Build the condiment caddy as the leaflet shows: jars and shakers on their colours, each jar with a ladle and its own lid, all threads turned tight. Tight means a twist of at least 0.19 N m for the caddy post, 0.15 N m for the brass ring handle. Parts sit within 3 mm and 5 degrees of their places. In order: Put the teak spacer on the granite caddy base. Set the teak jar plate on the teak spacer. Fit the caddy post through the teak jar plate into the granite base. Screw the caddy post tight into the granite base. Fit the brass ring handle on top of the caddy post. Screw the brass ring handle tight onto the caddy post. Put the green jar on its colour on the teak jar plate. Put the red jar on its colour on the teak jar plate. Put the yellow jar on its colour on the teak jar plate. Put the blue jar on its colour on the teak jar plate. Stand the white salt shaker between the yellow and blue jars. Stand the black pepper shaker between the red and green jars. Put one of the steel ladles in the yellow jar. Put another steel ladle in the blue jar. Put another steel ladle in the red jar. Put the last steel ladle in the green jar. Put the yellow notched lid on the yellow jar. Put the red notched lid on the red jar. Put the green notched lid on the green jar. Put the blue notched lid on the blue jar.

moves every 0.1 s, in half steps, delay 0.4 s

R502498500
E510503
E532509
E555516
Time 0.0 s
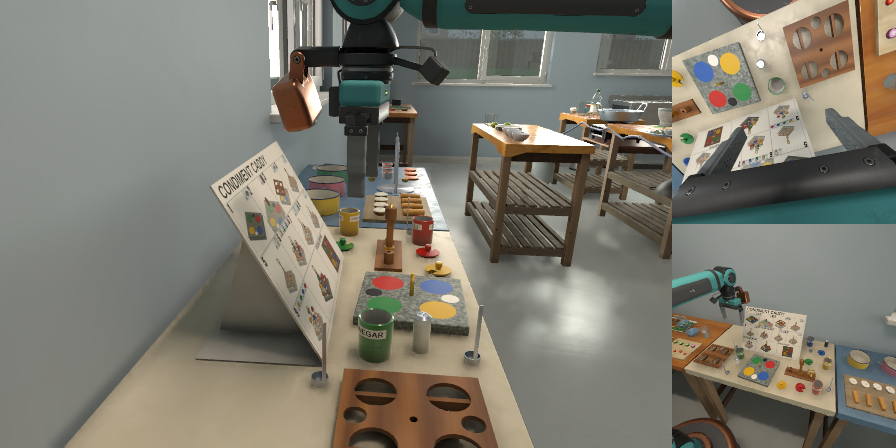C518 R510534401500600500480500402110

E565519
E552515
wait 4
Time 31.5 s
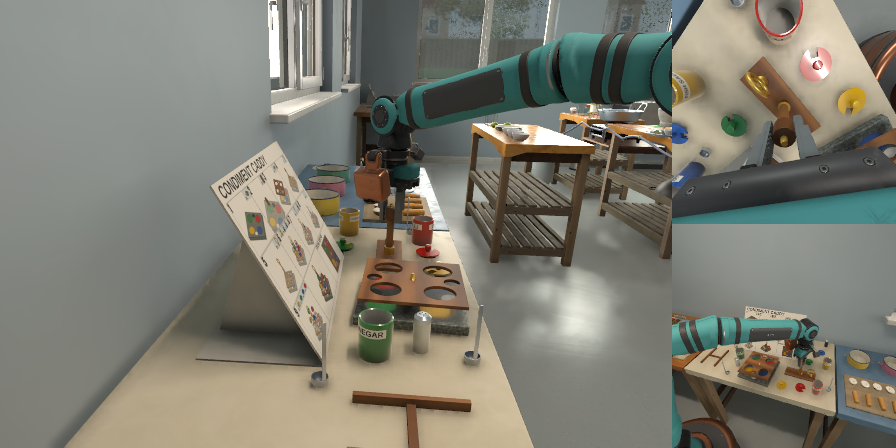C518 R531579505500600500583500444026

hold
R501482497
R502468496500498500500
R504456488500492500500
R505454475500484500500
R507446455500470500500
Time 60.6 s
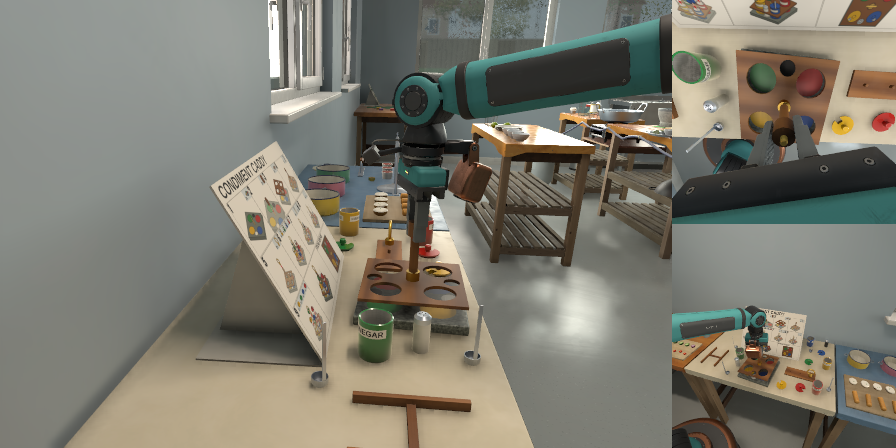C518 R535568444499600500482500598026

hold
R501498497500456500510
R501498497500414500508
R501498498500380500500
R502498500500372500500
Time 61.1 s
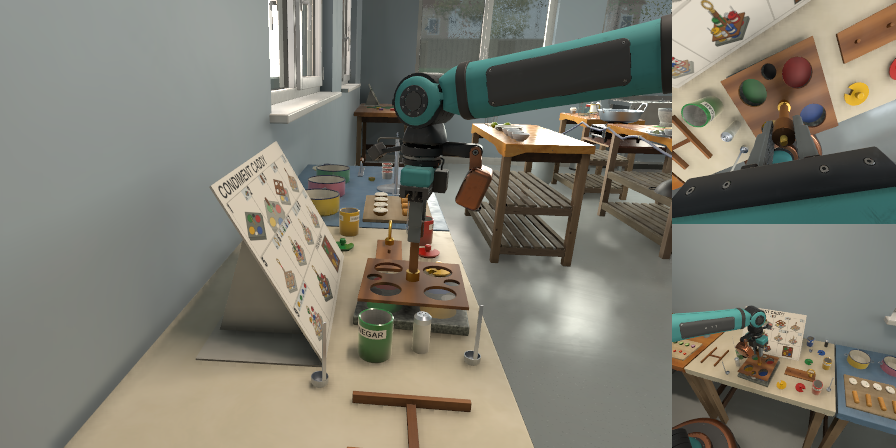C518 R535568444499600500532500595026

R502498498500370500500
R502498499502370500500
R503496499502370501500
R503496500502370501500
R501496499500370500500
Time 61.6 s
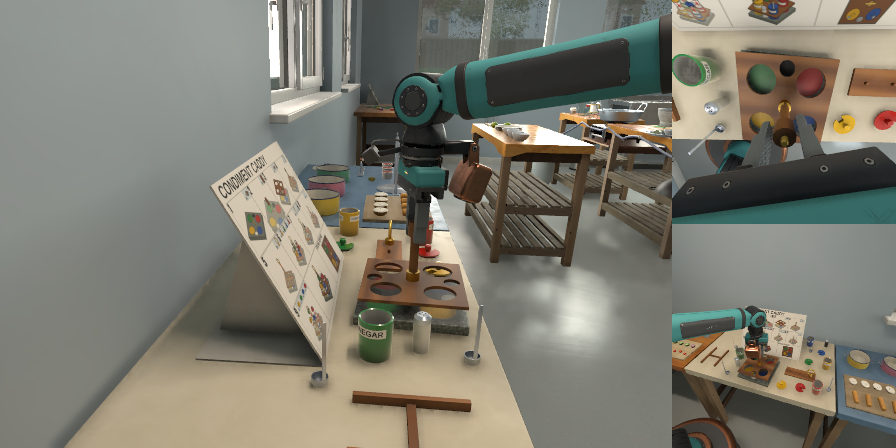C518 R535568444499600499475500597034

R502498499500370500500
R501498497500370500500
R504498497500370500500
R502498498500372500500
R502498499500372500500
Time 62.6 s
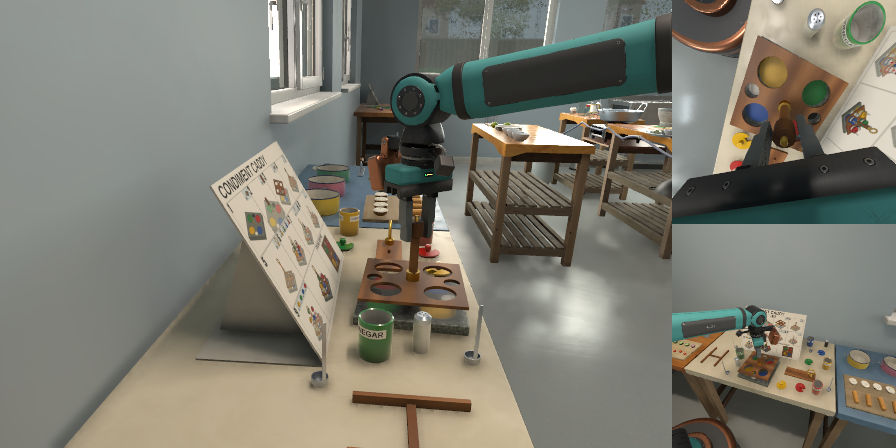C518 R535568444501600499413501451034

R502498500500370500500
R502498498500372500500
R500498498500372500500
R501498498500372500500
R500498500500370500500
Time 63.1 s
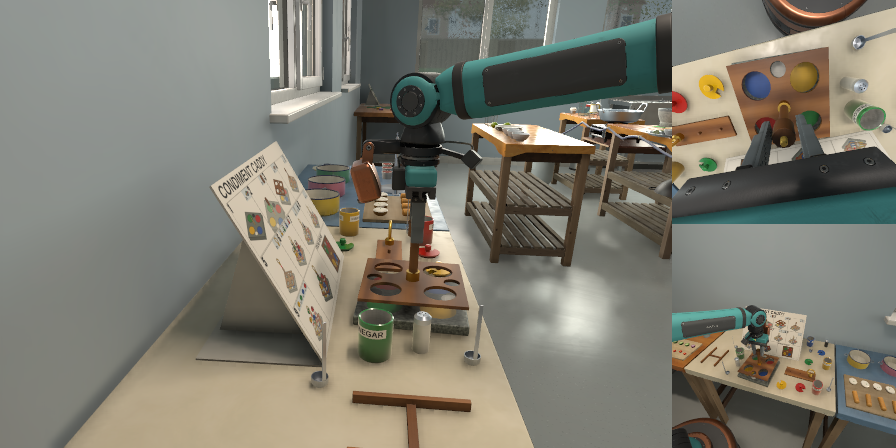C518 R535567444501600500501500400034

R501498499500370500500
R502498499500378500500
R502498499500414500500
R502498500500454500500
hold
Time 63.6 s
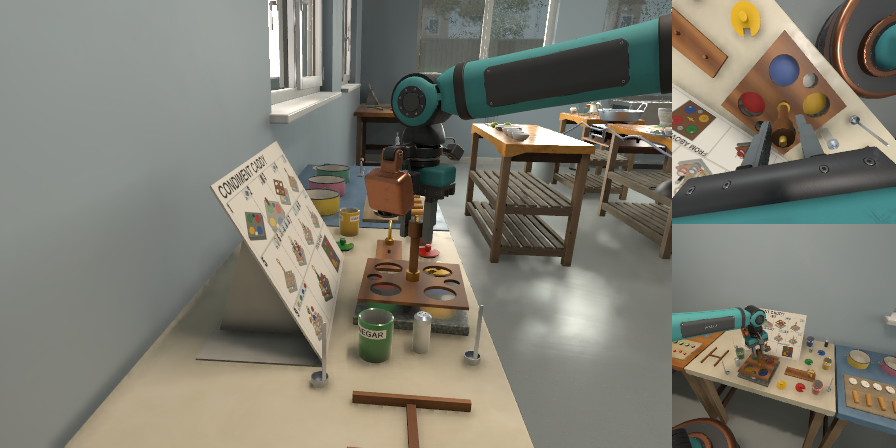C518 R535568444501600501583500444034

hold
hold
R502498498500548500466
R502498498500592500500
R502498498500628500500
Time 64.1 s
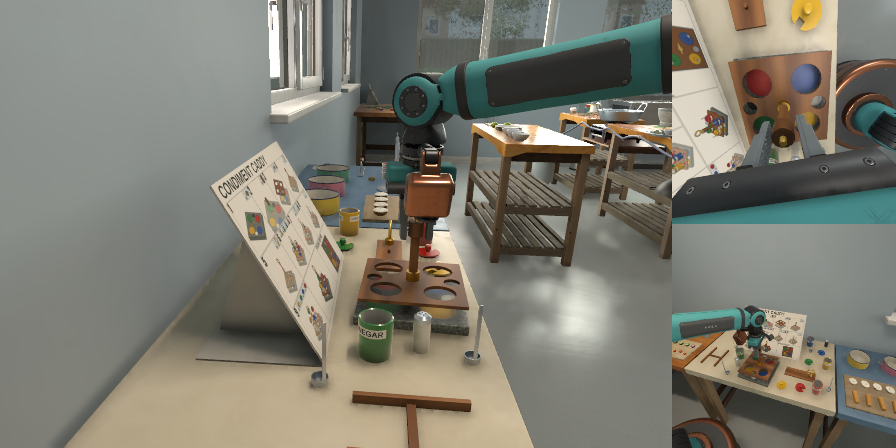C518 R535568444500600501600500499034

R504498499500636500500
R504498498500638500500
R503498498500634500500
R504498498500608500500
R504498498500578500500
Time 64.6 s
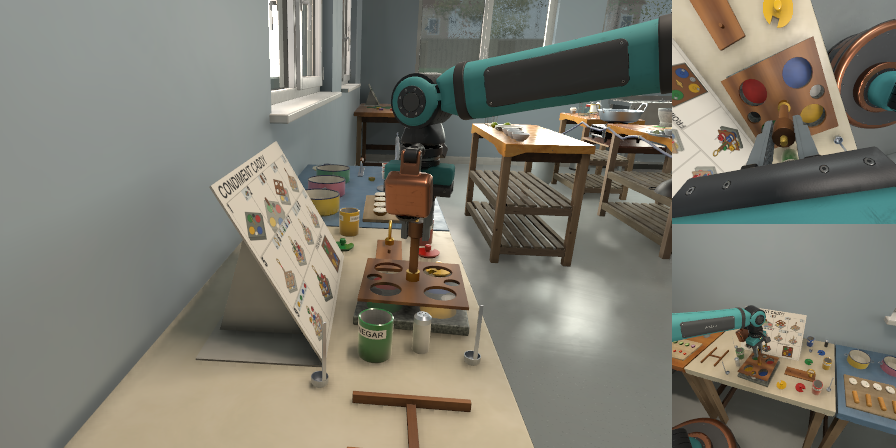C518 R535568444501600501591500459026

R503498499500556500500
R504498499500548500500
R504498499500548500500
R504498498500552500500
R504498498500576500500
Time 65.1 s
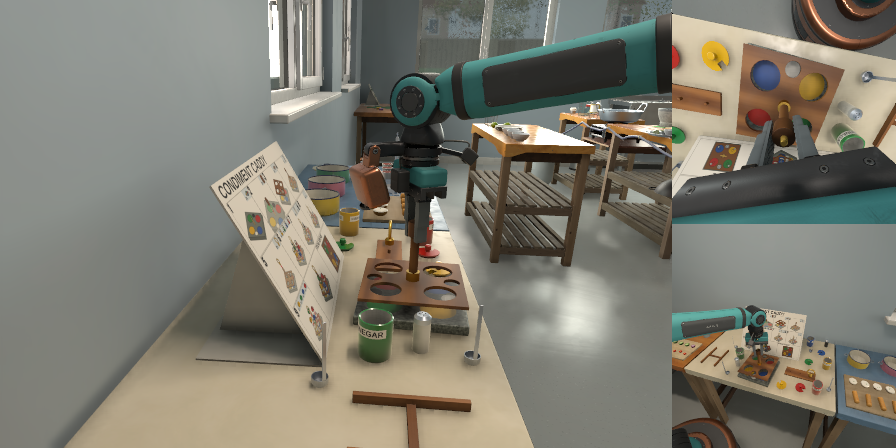C518 R535568444501600500526500403026

R504498498500600500500
R504498497500598500500
R503498497500576500500
R504498498500556500500
R503498498500548500500
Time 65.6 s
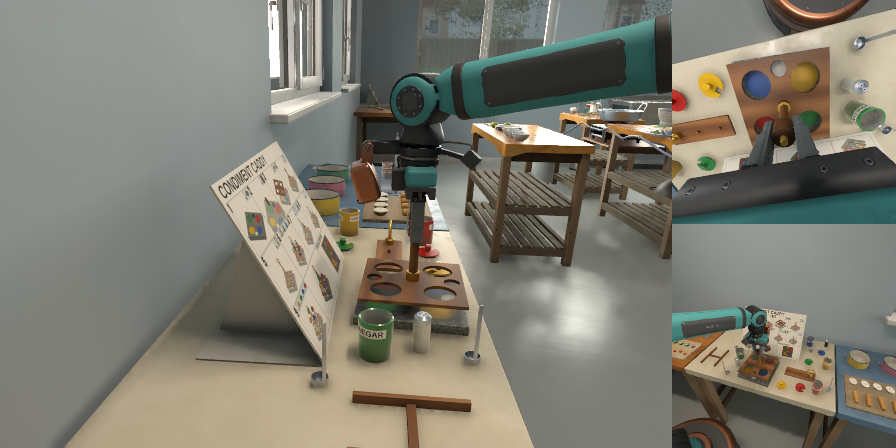C518 R535568444501600500487500401026

R503498498500546500500
R503498497500550500500
R503498497500576500500
R504498498500602500500
R504498498500606500500
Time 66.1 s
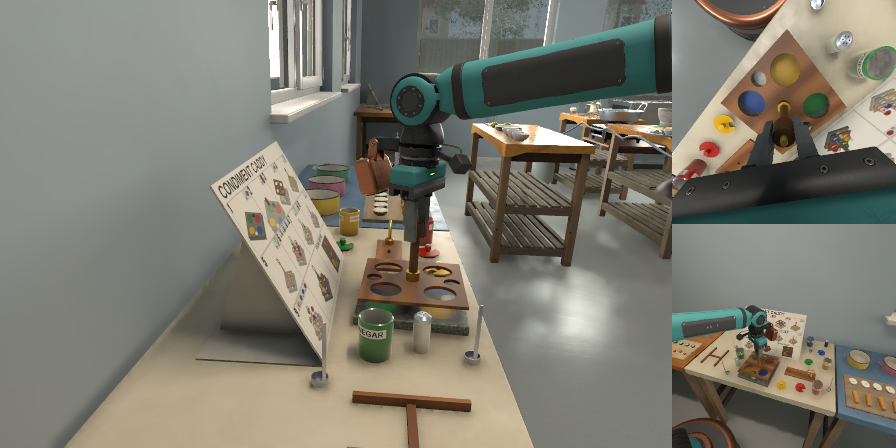C518 R535568444501600499435500424026

R504498497500590500500
R503498497500574500500
R502498498500568500500
R502498498500568500500
R504498498500566500500
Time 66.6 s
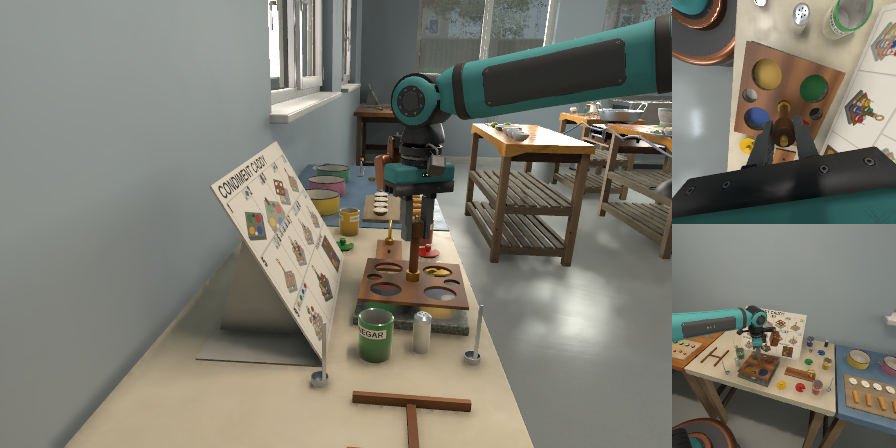C518 R535568444500600499404500472026

R504498497500552500500
R503498497500538500500
R503498497500526500500
R503498497500524500500
R503498497500522500500
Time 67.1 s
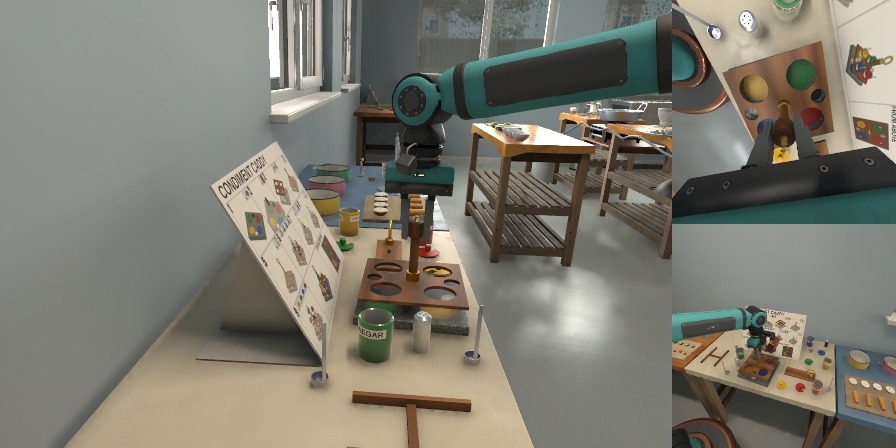C518 R535568444500600499403500524026

R504498498500524500500
R504498498500536500500
R503498498500550500500
R503498498500562500500
R502498499500494500500
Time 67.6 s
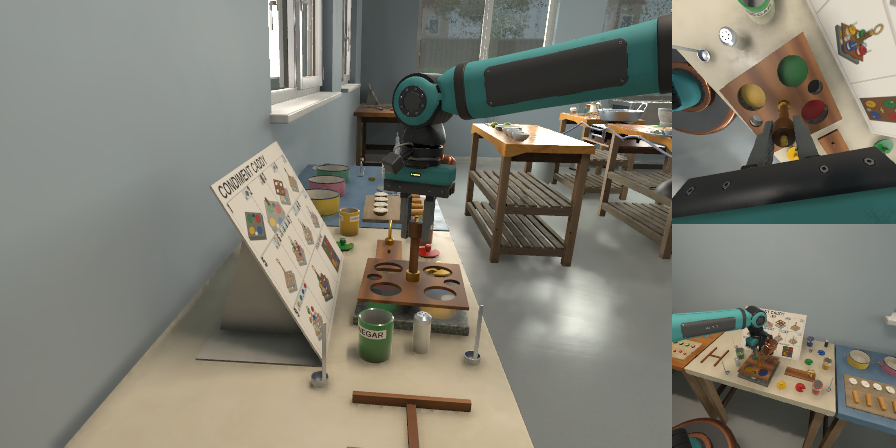C518 R535568444499600499412500547026

hold
hold
hold
hold
R502498499500516500500
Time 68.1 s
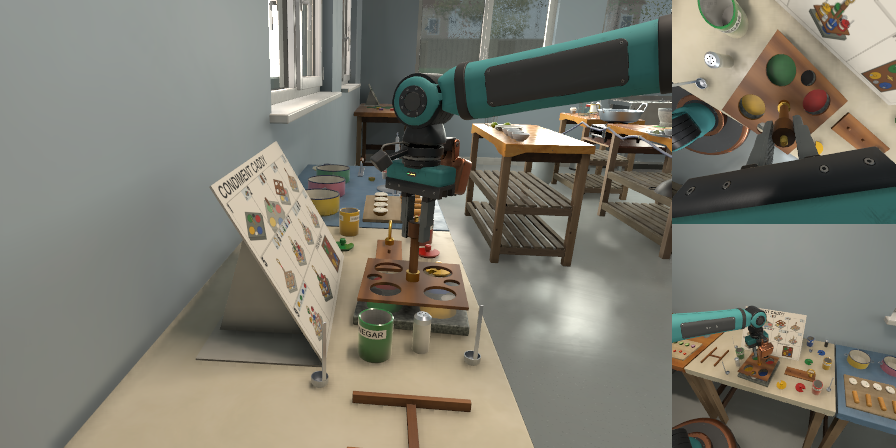C518 R535568444499600499428500570026

R502498499500530500500
R502498499500542500500
R502498499500540500500
R501498499500528500500
hold
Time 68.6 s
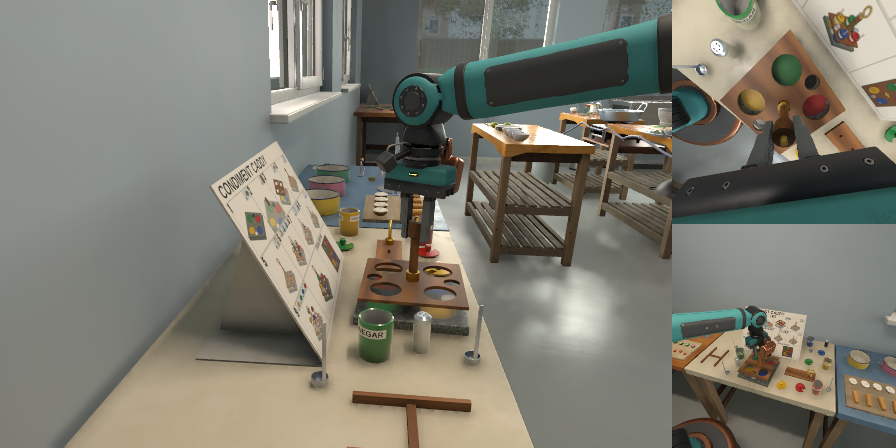C518 R535568444499600499420500560026

hold
hold
R501498498500502500510
hold
hold
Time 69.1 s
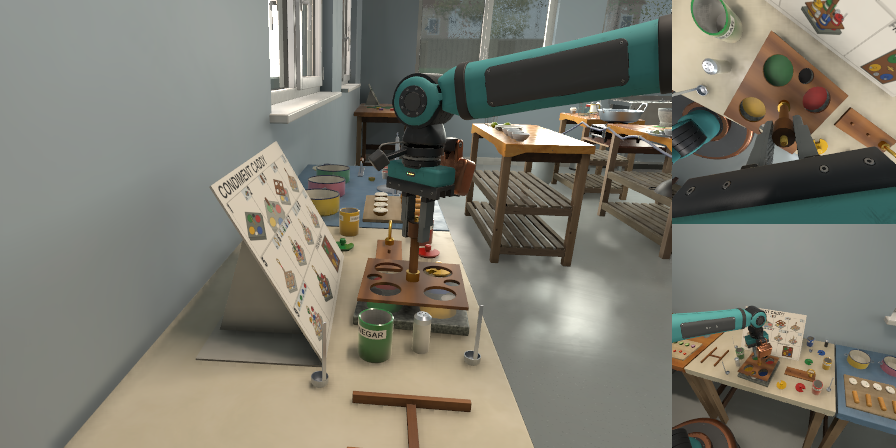C518 R535568444499600499436500576026

hold
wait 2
R501478498
R501460498
R501440498
R503434500
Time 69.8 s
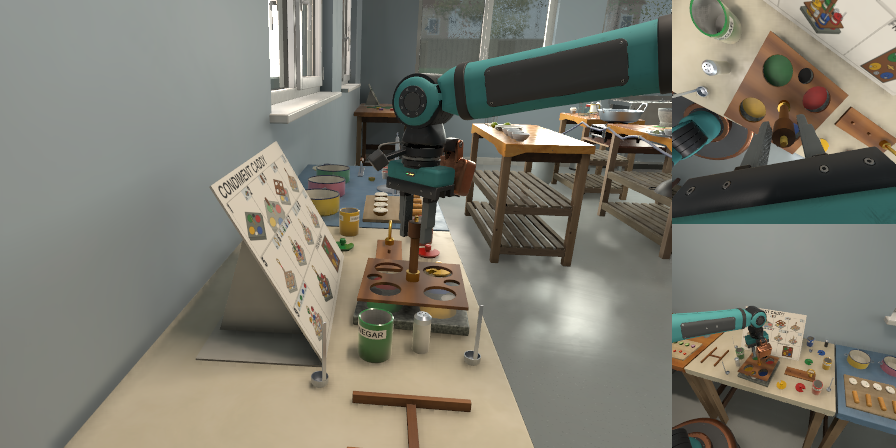C518 R535568444499600499436500577036

R502440501500492500500
R502448504500480500500
R502464507499460502500
R502474513499442501500
R501484516497426503500
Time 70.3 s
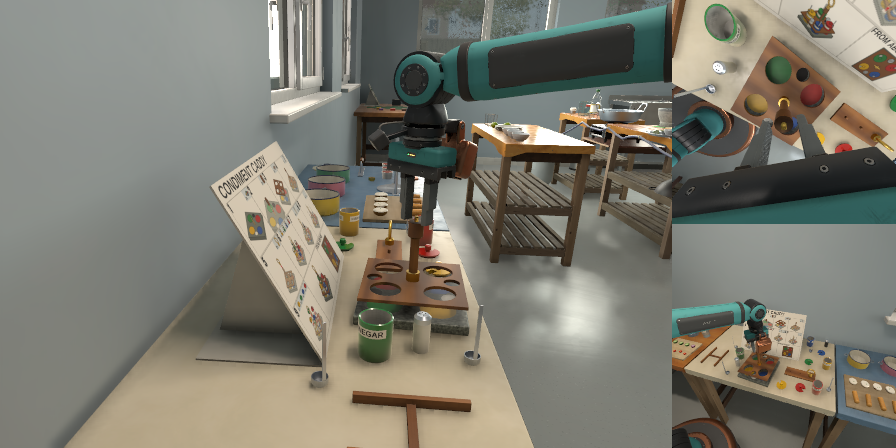C518 R535558444499600499436500577036

R501490520497418503500
R501494521497412502500
R502498523496410502490
R502500525498410501500
R502502524498410500500
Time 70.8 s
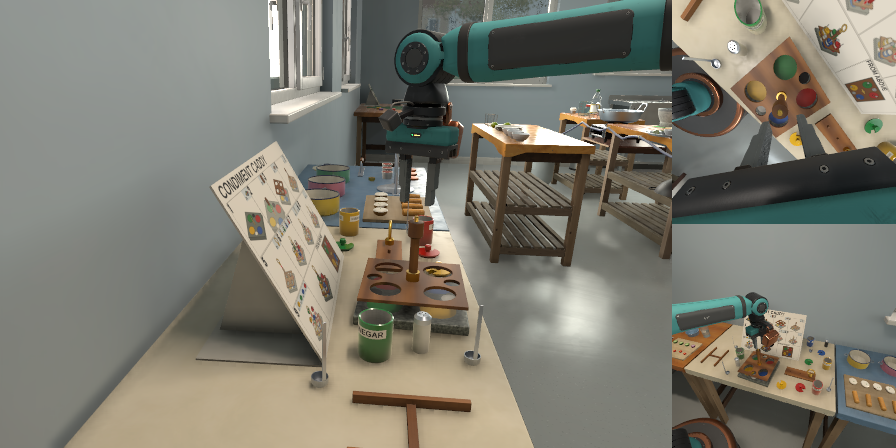C518 R535552447499600498413500549036

R503504526498410500500
R504504526498410500500
R503506531498412500500
R503508533498412499500
R503510536500410500500
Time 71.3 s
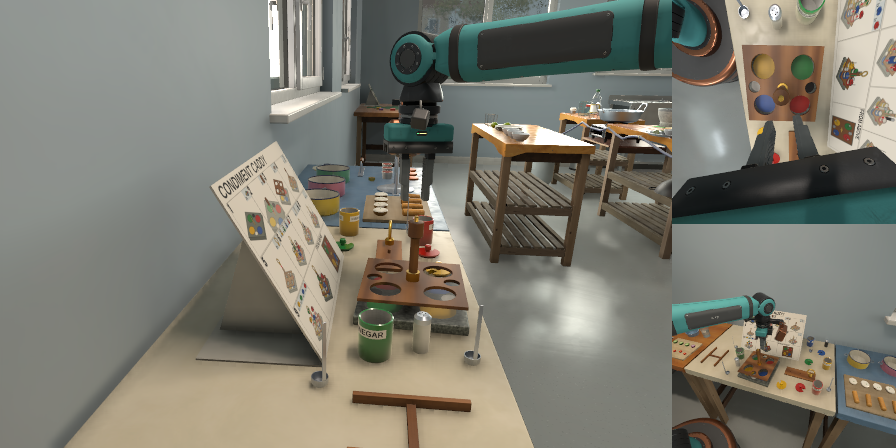C518 R535552452501600495401500484026

R502510538500410500500
R503510544500410500500
R500514548500410500500
R501518556501410502500
R501518563502410504500
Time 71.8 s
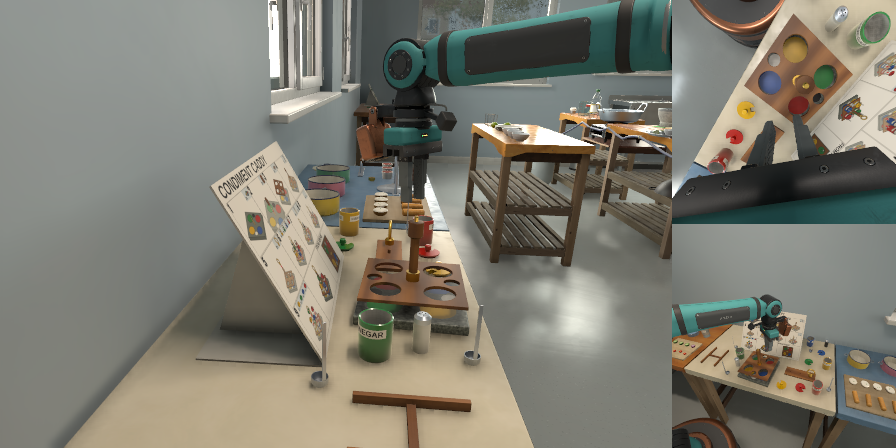C518 R535554460505600495432500426026

R500522575501410504500
R498526587501410504500
R496532598500410504500
R496536606499412506500
R495538611498412506500
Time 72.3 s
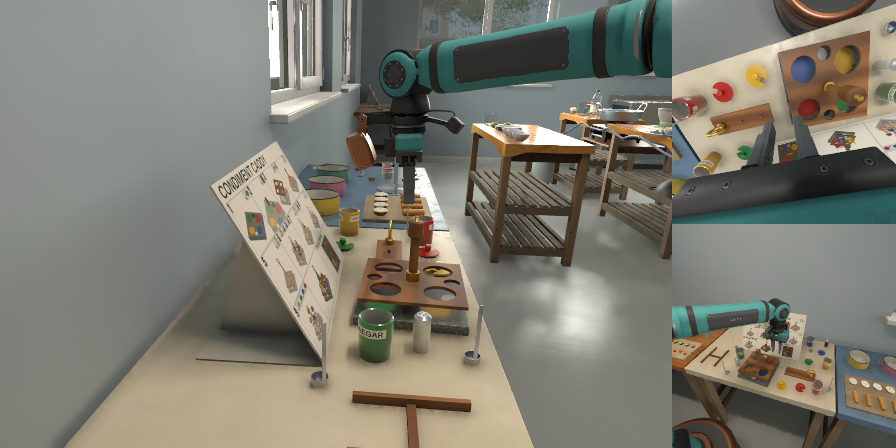C518 R535558471506600499493499400026

R496540611498410506500
R496542606498410503500
R495540600499410502500
R496538588501416501500
R497534577501424502500
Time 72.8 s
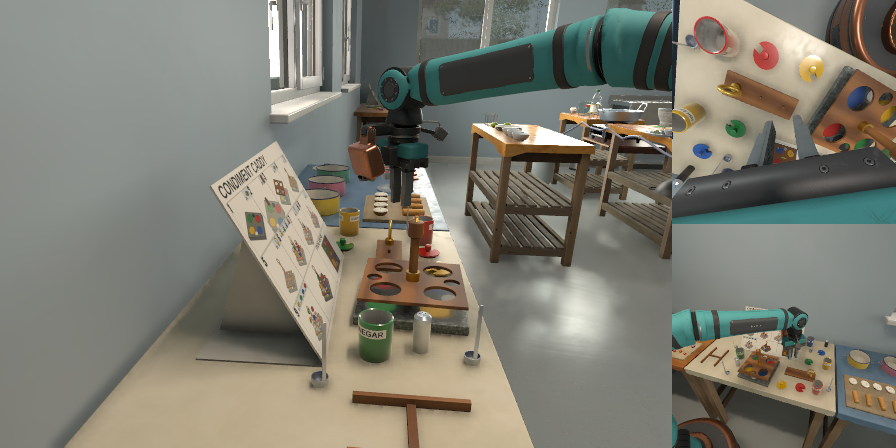C518 R534566494502600500556499417026

R499528560501436502500
R498524546500448500500
R499518532502462499500
R500512518502476500500
R501506508502488500500
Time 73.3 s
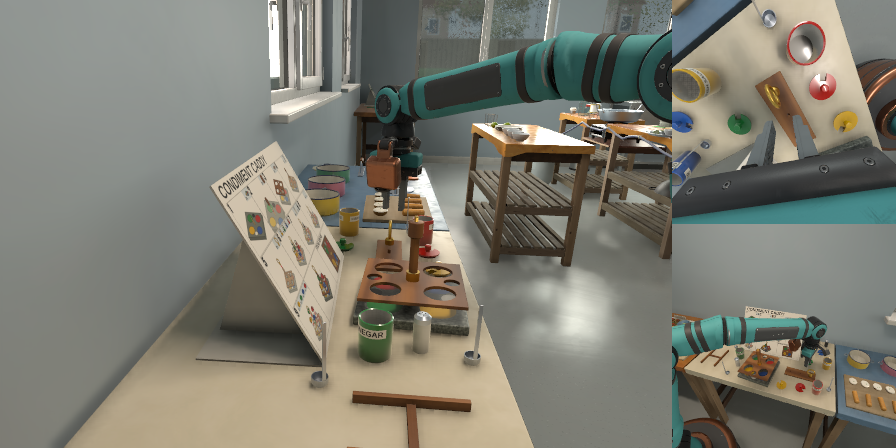C518 R533575514500600500594500466026

hold
R502498500500498500500
hold
hold
hold
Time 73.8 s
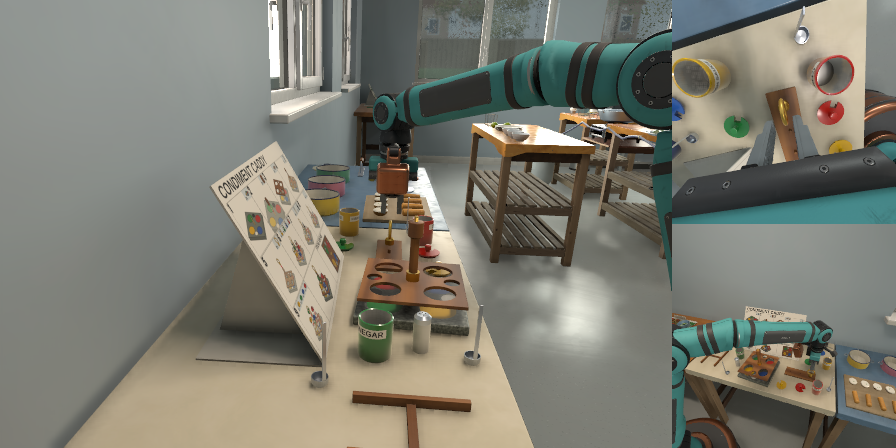C518 R533578520500600500599500488026

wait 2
R500516496
R499536494500498500500
R499558494
R500566498
R502560498
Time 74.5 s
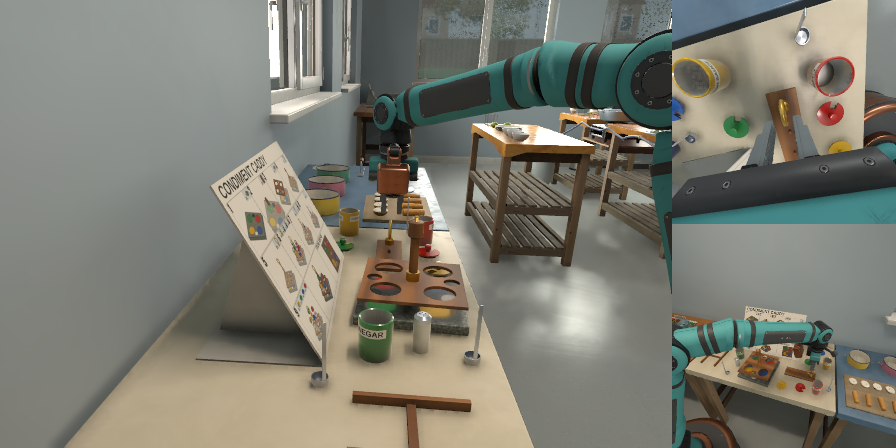C518 R533579520500600500599500489026

R502546498
R502526498
hold
hold
R502496498500500500474
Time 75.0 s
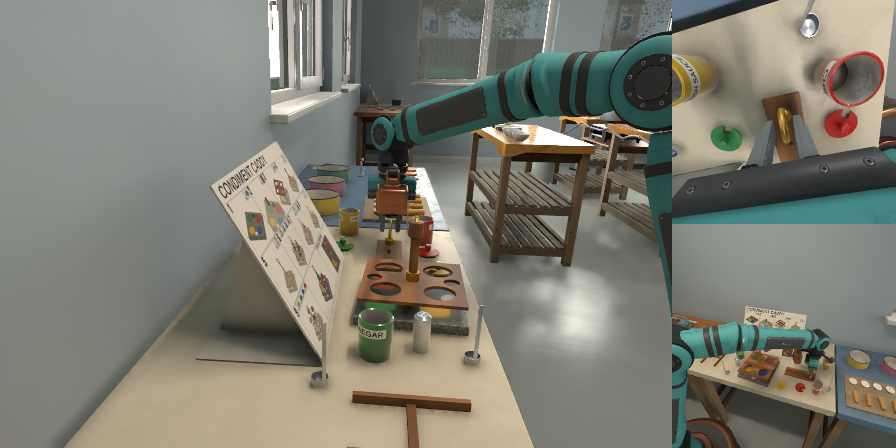C518 R532591520500600500599500490026

hold
hold
hold
hold
hold
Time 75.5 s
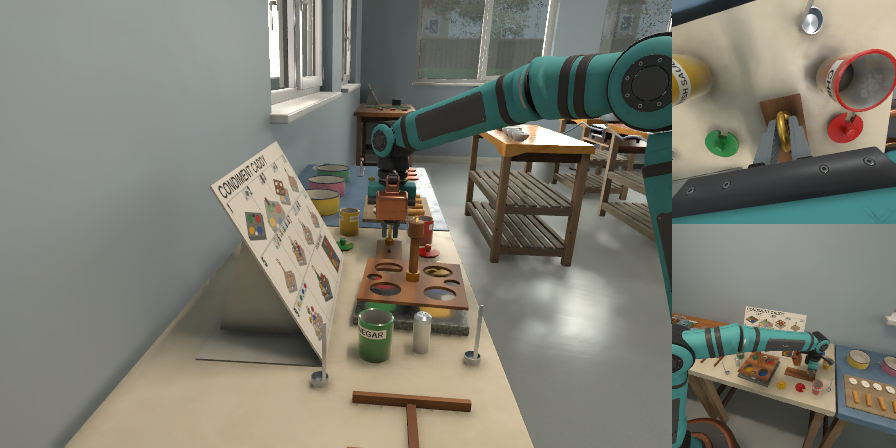C518 R533593520500600500599500490008

R502484498
R502470496
R502460482502498500500
R504456463500494500500
R508450437500488500500
R510438415500484500500
R511426395500480500500
R511416381500476500500
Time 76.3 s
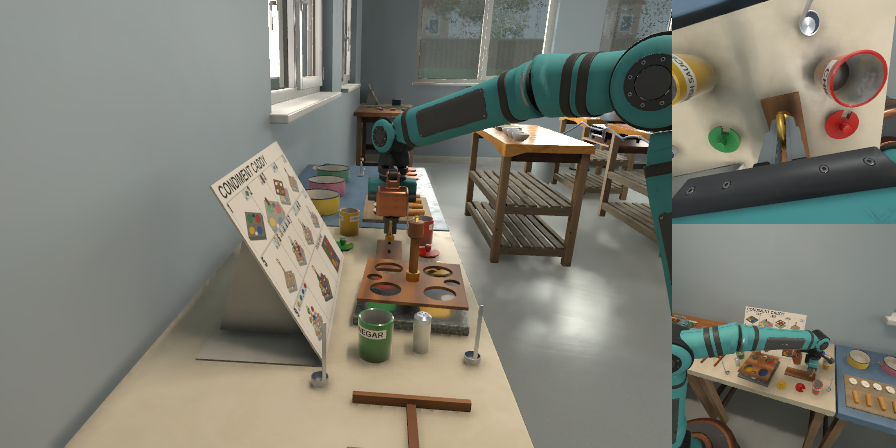C518 R533591519500600500599500490008

R508410376500472500500
R507408374498470500500
R502404376498468500500
R499404377498468500500
R495406376500468500500
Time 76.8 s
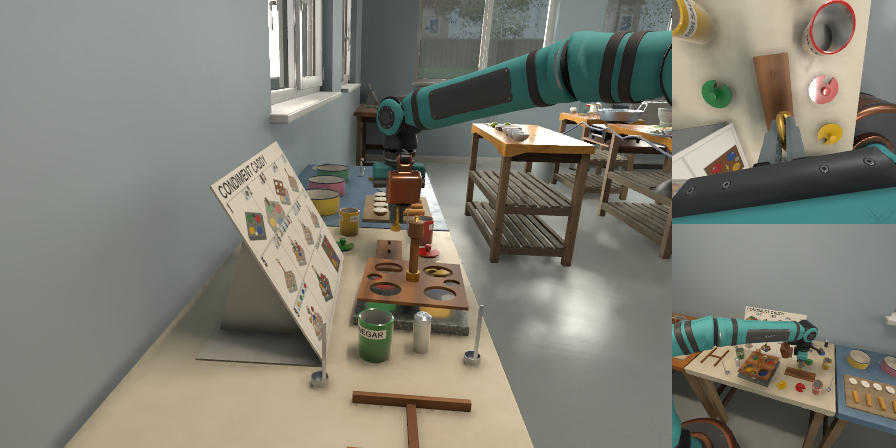C518 R534577501500600500600500502008

R496410372500470500500
R498426370500476500500
R501444373498482501500
R506466386
R508484405
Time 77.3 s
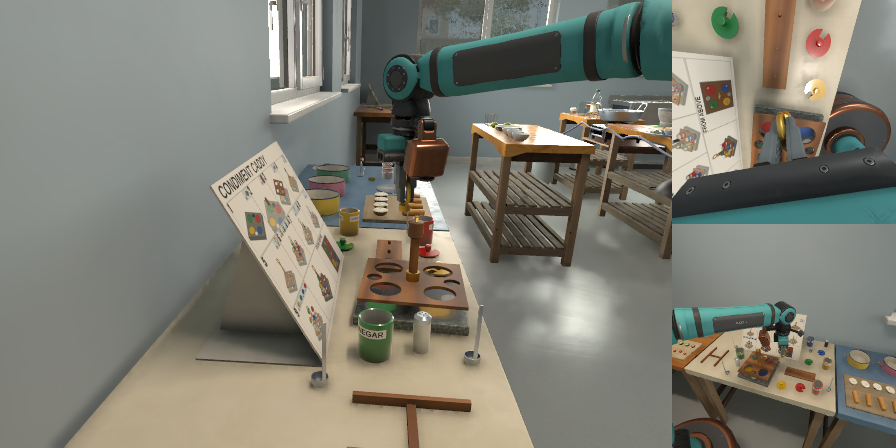C518 R534558475500600501597499525008

R508498430498498499500
R507506455
R503506475
hold
hold
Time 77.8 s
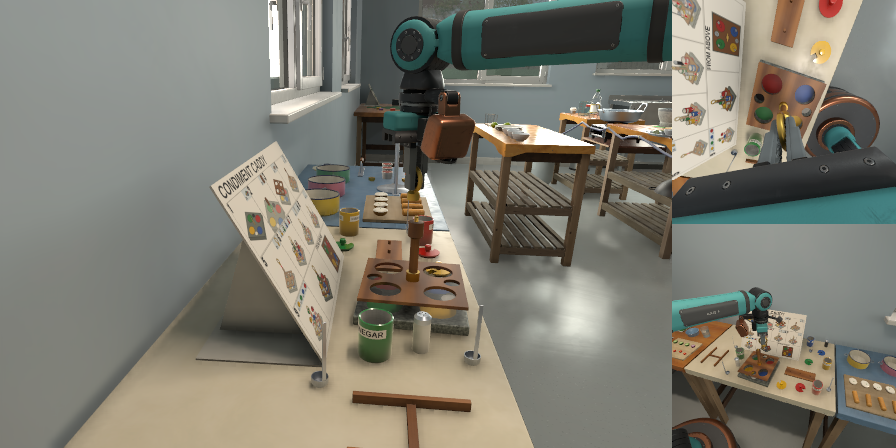C518 R535547450500600500593500537008

R503496499
hold
hold
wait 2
R501502498
R501508498
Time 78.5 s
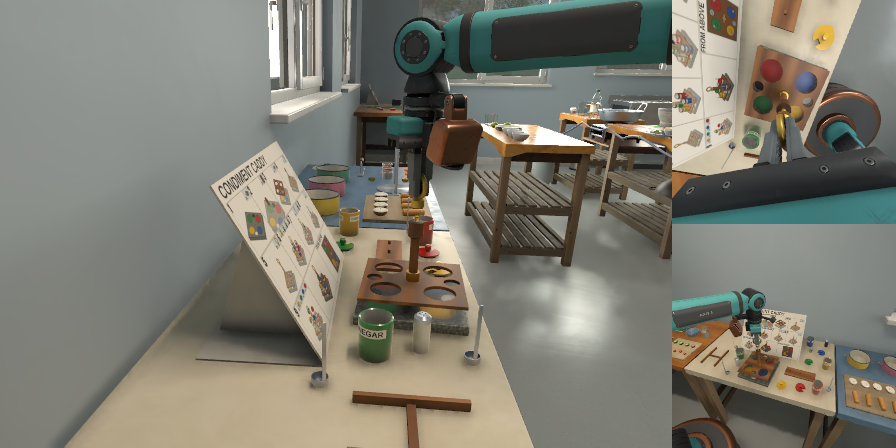C518 R535548444500600500593500537008

R501512498
R503512499502502501500
R503512499502514501500
R503510499500528500500
R501508498500540500500
R501506498500544500500
R500504498500544500500
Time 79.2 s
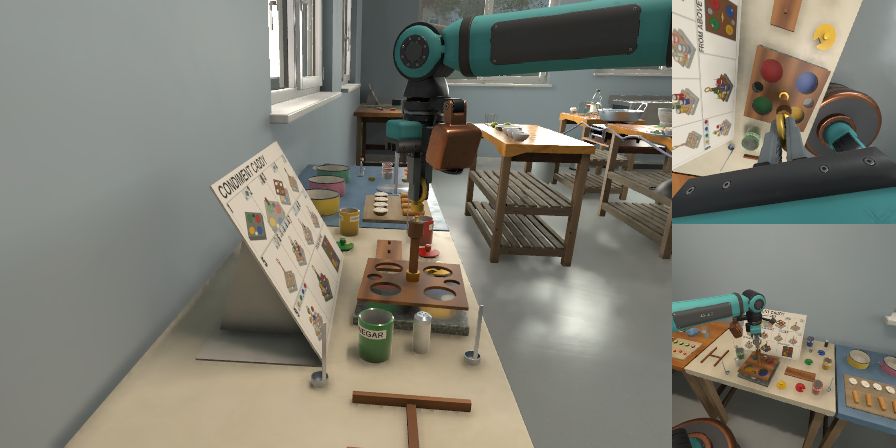C518 R535550444500600500593500537008

R502502498500542500500
R502500498500542502500
R502500498500540502500
R502502498500528502500
R502504498500514500500
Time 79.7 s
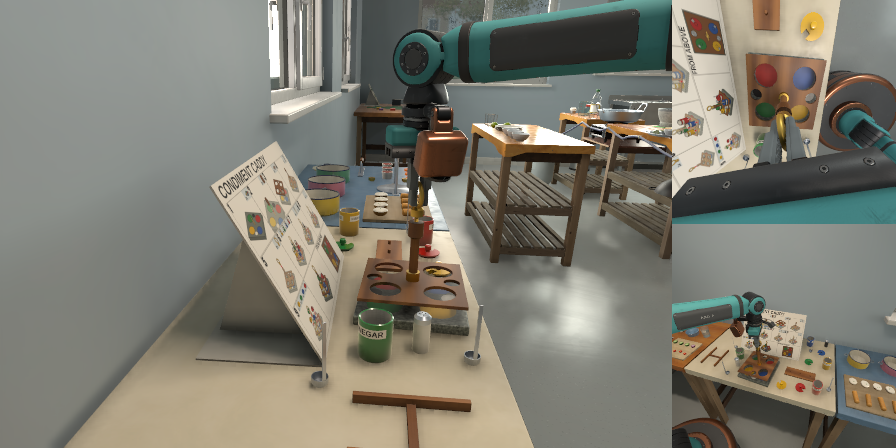C518 R535552444501600500599499512008

R502504498
R502504498
R502496498
hold
hold
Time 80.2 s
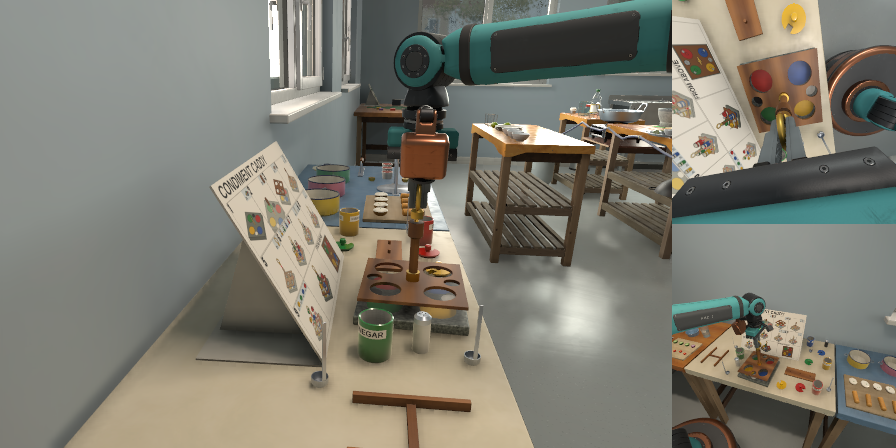C518 R535553444500600500599500487008

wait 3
R502496498500546500500
R502496498500592500500
R500496498500628500500
R501498497500630500500
R501496497500606500500
R500496497500578500500
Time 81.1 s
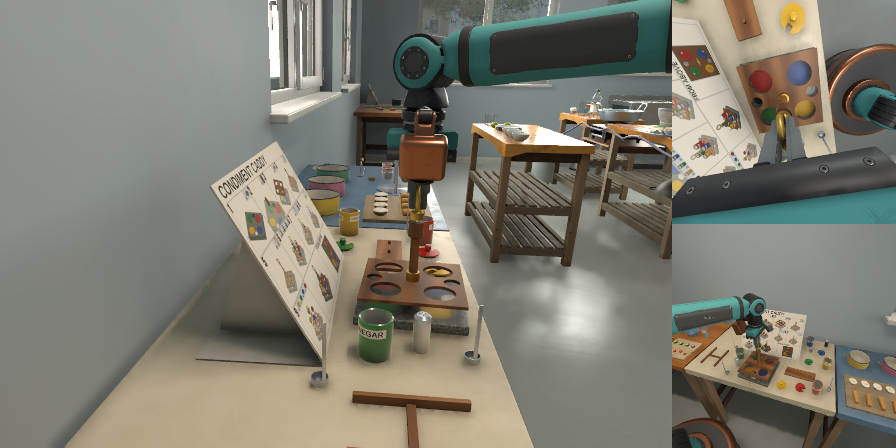C518 R535554444500600500598500482008

R501496496500556500500
R502496497500548500500
R502496496500544500500
R502496496500550500500
R501496498500574500500
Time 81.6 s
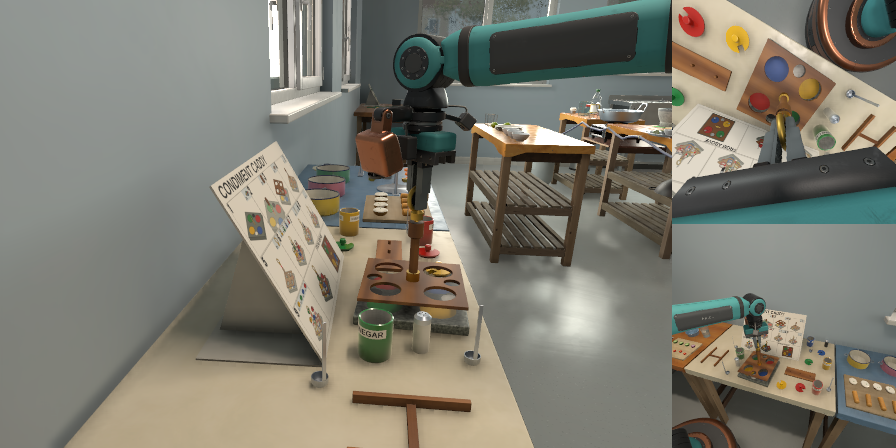C518 R535554444500600500553500415008

R501496498500604500500
R500496498500626500500
R502496498500636500500
R502496498500638500500
R501496497500638500500
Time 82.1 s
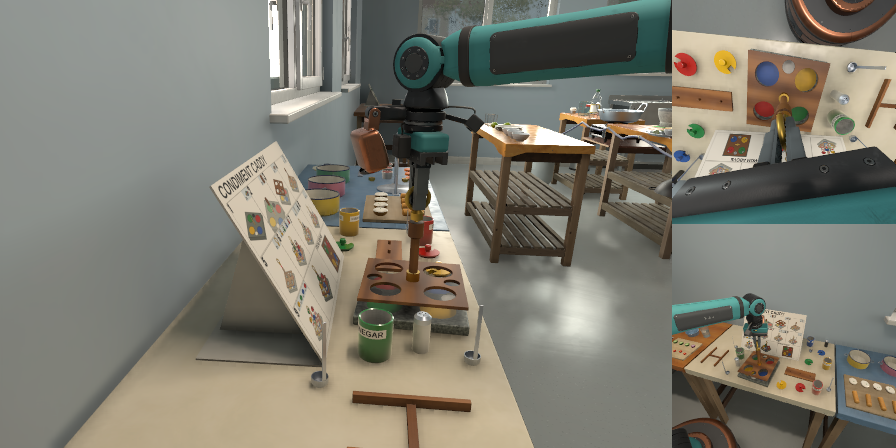C518 R535554444500600500516500401008

R502496499500636500500
R503498497500636500500
R502498497500636500500
R503498497500638500500
R503496496498638500500
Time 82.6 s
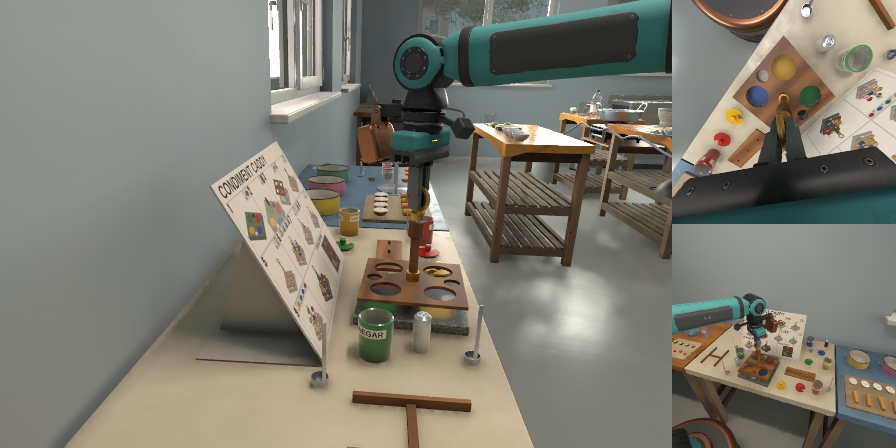C518 R535554445500600500427500432008

R502496498498636500500
R501496498498636501500
R503496496500636500500
R502496496500638500500
R503496497499638502500
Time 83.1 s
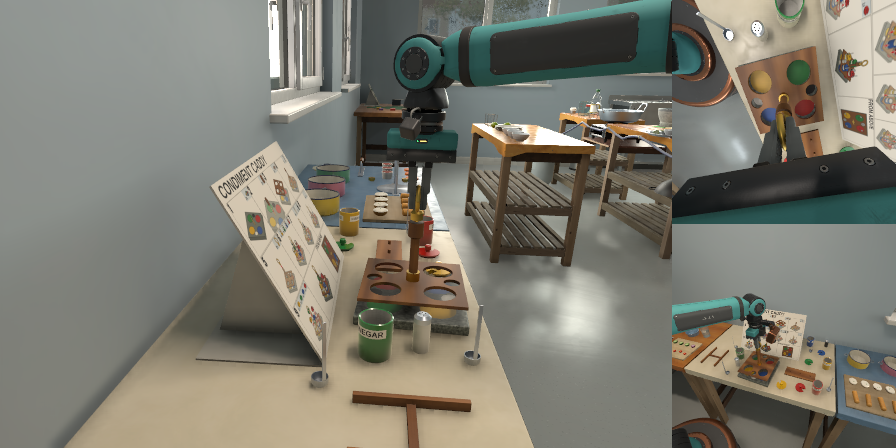C518 R535554445500600500404500527008

R502496496499638502500
R501496496499630502500
R502496496500592500500
hold
hold
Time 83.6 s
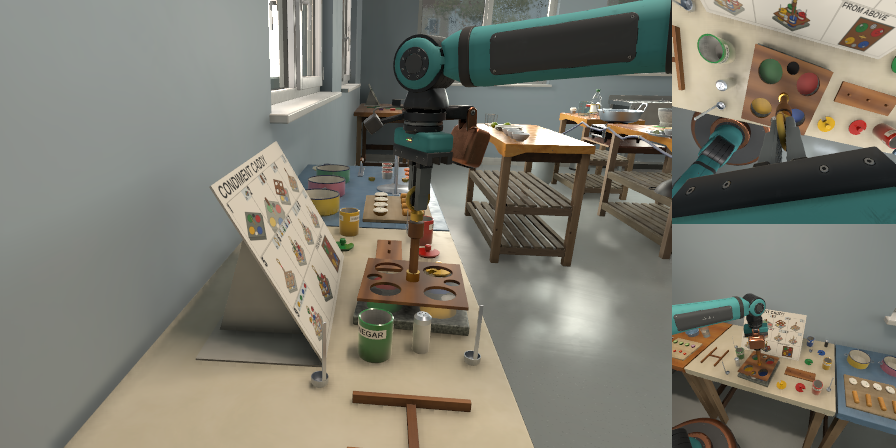C518 R535554444500600500462500593008

hold
hold
R501498497500498500540
R501498497500490500540
R501498497500454500540
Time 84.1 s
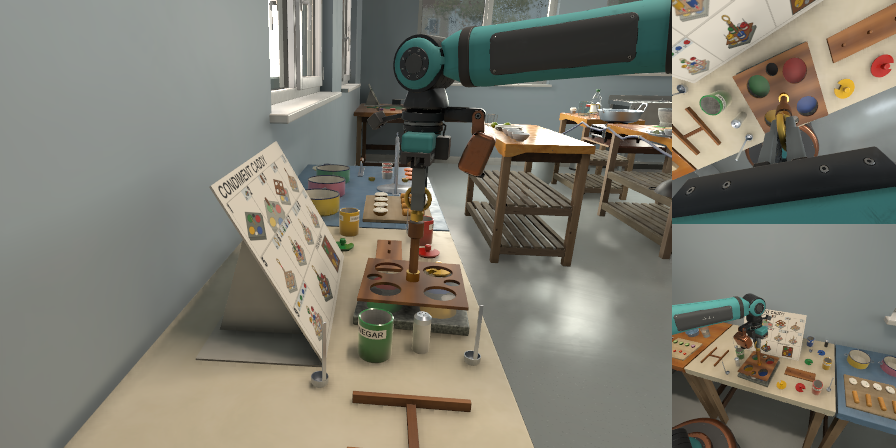C518 R535554444500600500532500595008

R501498497500412500523
R502498499500380500500
R502498500500368502500
R500498500500364502500
R501498498500364500500
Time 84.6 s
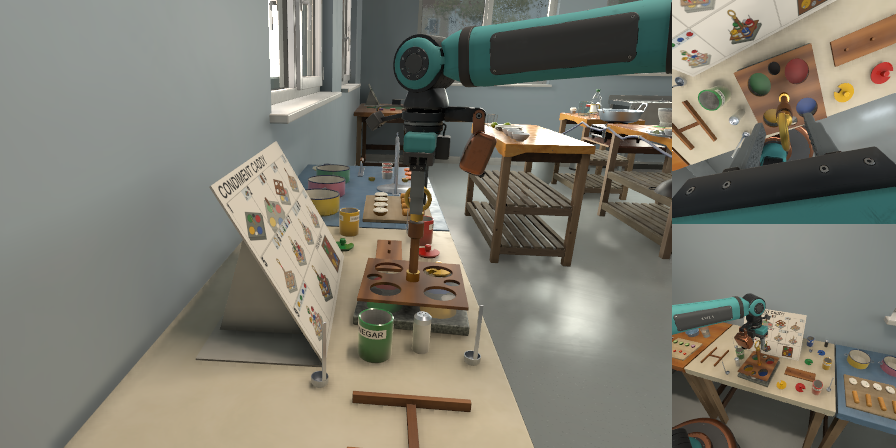C518 R535554444500600500519500598058

R501498498502364501500
R501498498502364501500
R502496499501364502500
R502496499500364500500
R501498498500364500500
